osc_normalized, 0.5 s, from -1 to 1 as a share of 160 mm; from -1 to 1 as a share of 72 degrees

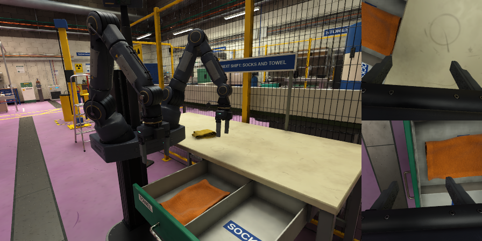R 379 -116 955, 0 0 -100, -1 100 0, 85. L 328 324 930, 5 -12 -99, -31 94 -13, 105. Base. Camera 964 -445 1249, -77 59 -24, 62 78 -5

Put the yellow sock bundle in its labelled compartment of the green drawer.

[-0.064, -0.311, 0.153, 0.003, -0.001, 0.135, -0.78, -0.613, 0.540, 0.079, -0.061, 0.070, 0.268, -1.00, 0.000, 0.000, 0.000]
